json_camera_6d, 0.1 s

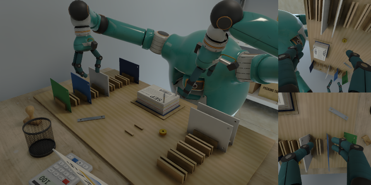R -203 -85 887, 6 91 40, -71 32 -63, 48, tips 0 -38 146, 12 26 147, -12 27 147. L 185 -35 696, -9 62 78, -63 57 -53, 116, tips 0 67 146, 12 -66 146, -12 -66 146. Base. Camera 512, 2 -88 -48
{"right": {"position": [-0.203, -0.085, 0.887], "rotation": [0.705, 0.241, -0.667, -0.707, 0.324, -0.629], "gripper": 0.048, "thumb": [0.000, -0.038, 0.146], "index": [0.012, 0.026, 0.147], "middle": [-0.012, 0.027, 0.147]}, "left": {"position": [0.185, -0.035, 0.696], "rotation": [0.770, 0.538, -0.343, -0.632, 0.569, -0.526], "gripper": 0.116, "thumb": [0.000, 0.067, 0.146], "index": [0.012, -0.066, 0.146], "middle": [-0.012, -0.066, 0.146]}, "base": [0.000, 0.000, 0.000]}

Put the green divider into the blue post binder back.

{"right": {"position": [-0.258, -0.085, 0.887], "rotation": [0.704, 0.224, -0.674, -0.706, 0.317, -0.633], "gripper": 0.029, "thumb": [0.000, -0.026, 0.146], "index": [0.012, 0.020, 0.147], "middle": [-0.012, 0.017, 0.147]}, "left": {"position": [0.185, -0.035, 0.696], "rotation": [0.770, 0.538, -0.343, -0.632, 0.569, -0.525], "gripper": 0.116, "thumb": [0.000, 0.068, 0.146], "index": [0.012, -0.066, 0.146], "middle": [-0.012, -0.066, 0.146]}, "base": [0.000, 0.000, 0.000]}
